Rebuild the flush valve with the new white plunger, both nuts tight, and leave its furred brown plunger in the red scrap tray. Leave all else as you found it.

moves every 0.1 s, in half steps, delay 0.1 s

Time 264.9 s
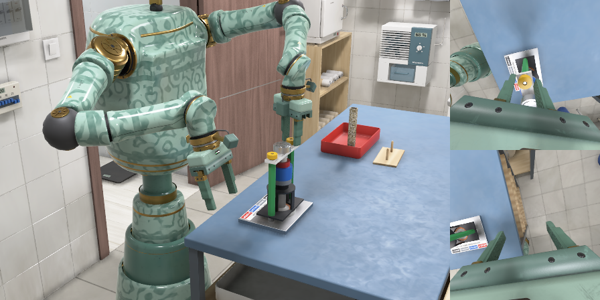C522 R495643535526595485450501414085e409597532 L542636609500600500556501417038e546556676

L501500502500596500500
L501500502500612500500
L501500502500612500500
L501500502500612500500
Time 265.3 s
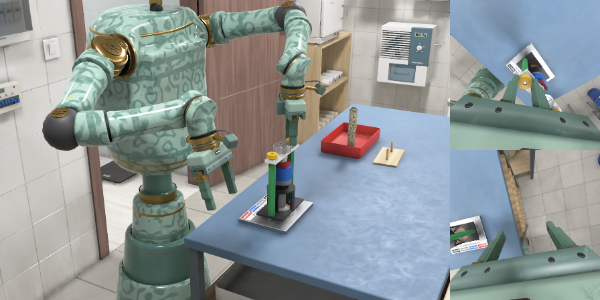C522 R495643535526595485450501414085e409597532 L542636609500600500504500400026e548561678

L501500502500612500500
L501500502500612500500
L501500502500612500500
L500500500500612500500
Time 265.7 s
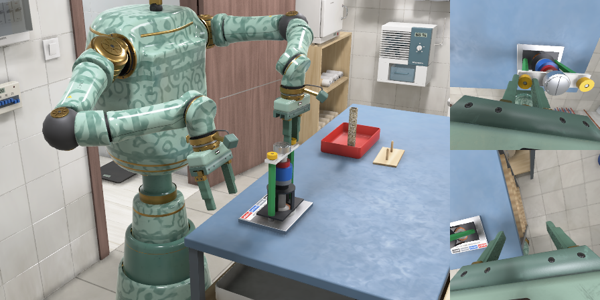C522 R495643535526595485450501414085e409597532 L542636609500600500428500431026e550569679

L500500500500612500500
L500500500500612500500
L500500500500612500500
L500500500500612500500
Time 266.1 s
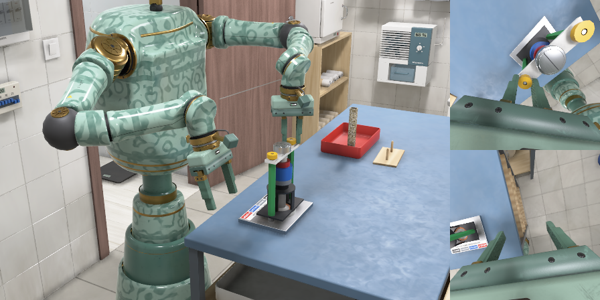C522 R495643535526595485450501414085e409597532 L542636609501600500400501508026e550576680

L500500500500612500500
L500500500500612500500
L500500500500612500500
L500500500498612501500
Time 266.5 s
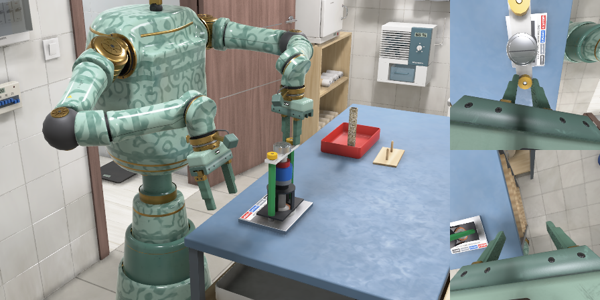C522 R495643535527595485450501414085e409597532 L542636609501600500439501579026e550582680

L500500500498612501500
L500500500500612500500
L500500500499612498500
L498500501497612499500
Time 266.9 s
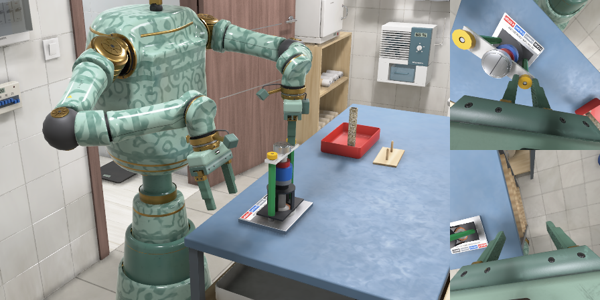C522 R495643535526595485450501414085e409597532 L542636609500600500519500598026e549589680

L498500501498612501500
L498500501498612501500
L498500501498604501500
L498500501500566500500
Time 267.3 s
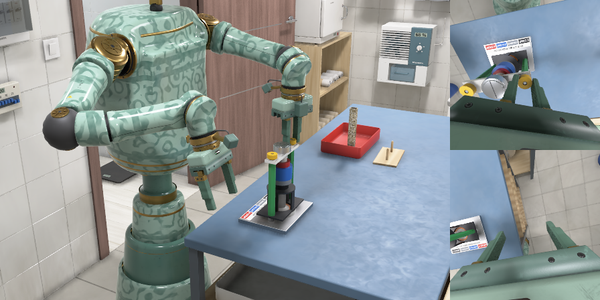C522 R495643535526595485450501414085e409597532 L542636609500600500585500552027e547594679

L498500501500524500500
hold
hold
L498500501500534500500e493518498
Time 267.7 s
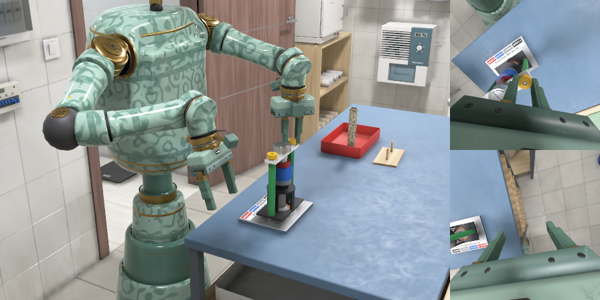C522 R495643535526595485450501414085e409597532 L543636609500600500597500525025e547596679

L498500501500564500500
L499500503500576500500
L499500503498578501500
L498500501498580501500
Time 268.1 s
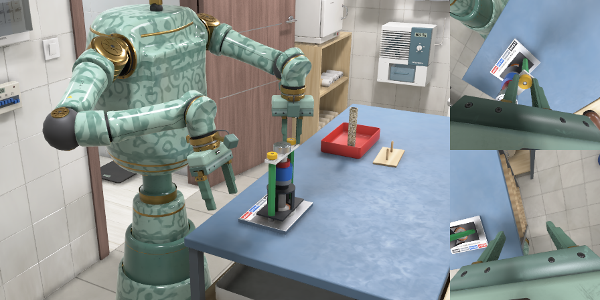C522 R495643535526595485450501414085e409597532 L543636609500600500600500490025e545600678

L498500501500576500500
L498500501500550500500
hold
hold
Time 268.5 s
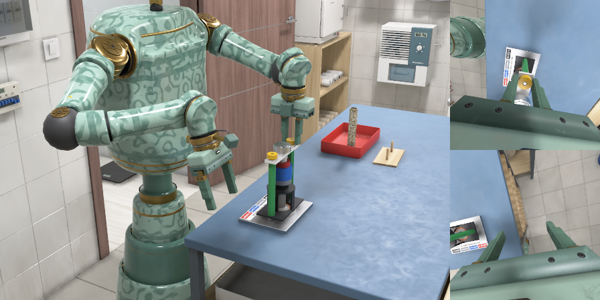C522 R495643535526595485450501414085e409597532 L543636609500600500584500446027e544603678

hold
L498500501500502500515
hold
hold
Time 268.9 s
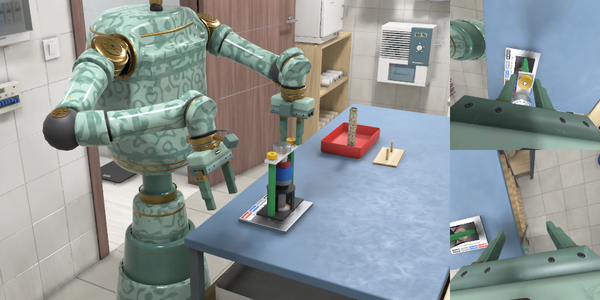C522 R495643535526595485450501414085e409597532 L542636609500600500583500444042e544603677

hold
L501488502
L501470502
L503458510
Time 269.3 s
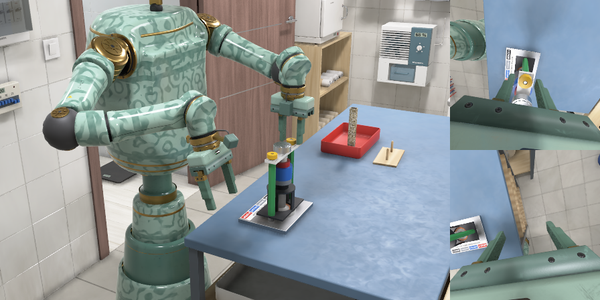C522 R495643535526595485450501414085e409597532 L543635609500600500583500444042e544603677

L506454519
L512462532
L518470545
L524476562
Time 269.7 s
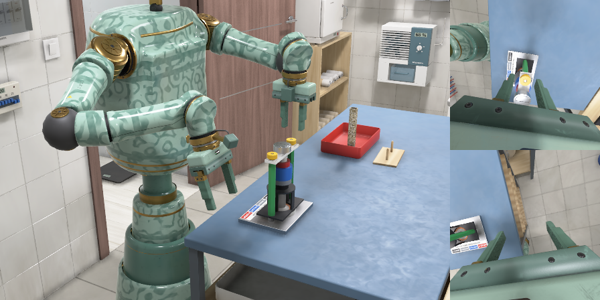C522 R495643535527595485450501414085e409597532 L544626614500600499583499444042e548595681

L531476576e524488570
L533480582
L529486579
L526494567
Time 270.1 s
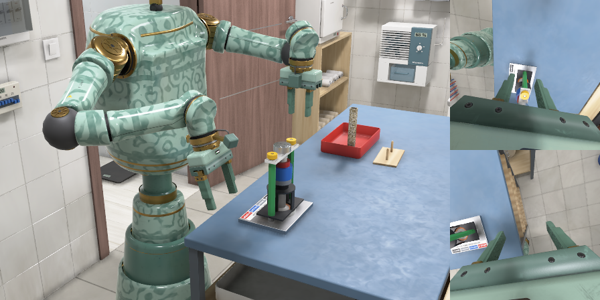C522 R495643535527595485450501414085e409597532 L551621630501600499583499444042e553592695

L520498550
L512500532
hold
hold
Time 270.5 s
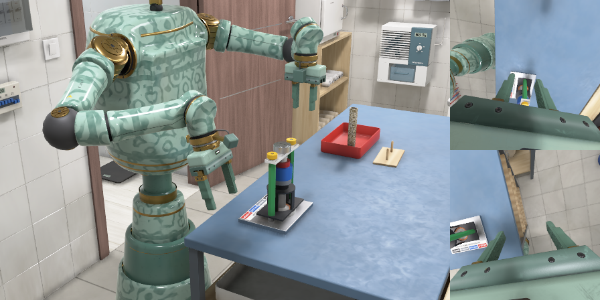C522 R495643535526595485450501414085e409597532 L554621639500600499583499444042e555592707

hold
hold
hold
hold
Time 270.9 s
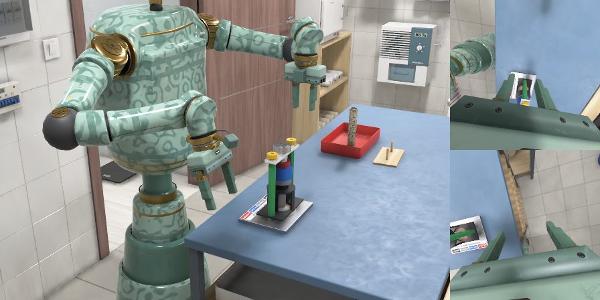C522 R495643535526595485450501414085e409597532 L554621639500600500583500444042e555592707

hold
hold
hold
hold
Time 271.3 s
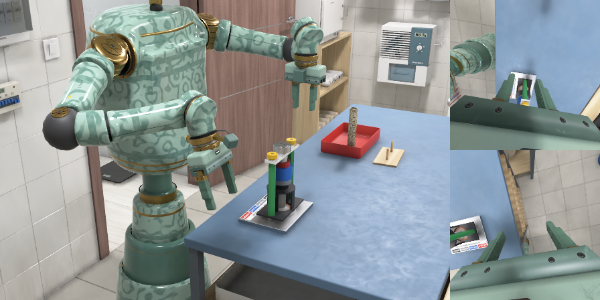C522 R495643535526595485450501414085e409597532 L554621639500600500583500444042e555592707

hold
hold
hold
hold
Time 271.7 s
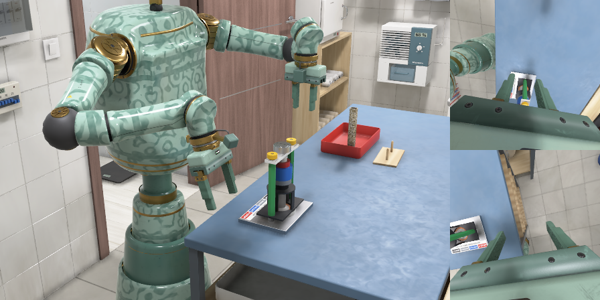C522 R495643535526595485450501414085e409597532 L554621639500600500583500444042e555592707

done
